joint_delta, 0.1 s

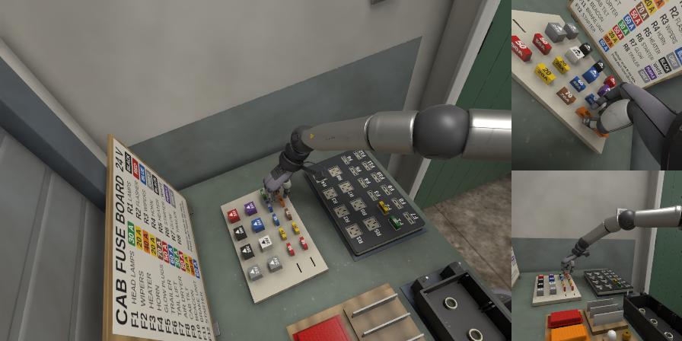R joints 92 37 -32 38 -99 48 92, 530 -544 53, 0 0 -100, 100 2 0, 8, tips 13 25 105, 13 54 105, 5 37 62, -8 34 55. Torso joints 825. Base. Camera 619 -99 737, -7 -64 -77, -93 32 -19

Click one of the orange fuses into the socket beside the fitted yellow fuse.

R473504513480509496500492t500505500i500494500m500500500r500500500 B500500500
